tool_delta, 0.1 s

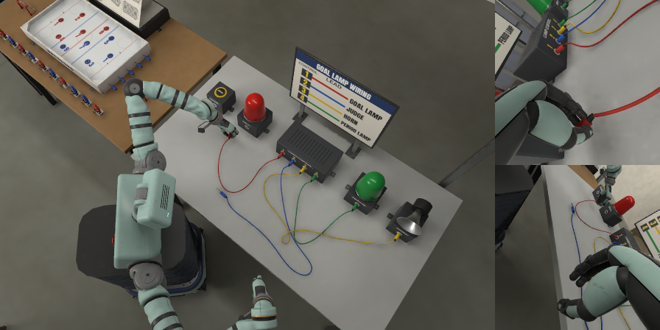R 3 1384 126, 4 100 1, -10 -1 99, 28, tips 13 19 104, 18 60 105, 4 60 106. L -123 1476 813, 2 100 3, -97 1 25, 9, tips 13 -30 103, 17 -52 105, 4 -52 105. Base. Camera 1526, -2 91 41, 100 3 0

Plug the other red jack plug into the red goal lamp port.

R500500500500500500501t500500500i500499500m500500500 L501487501505500519491t501491497i500507498m500504499 B500500500
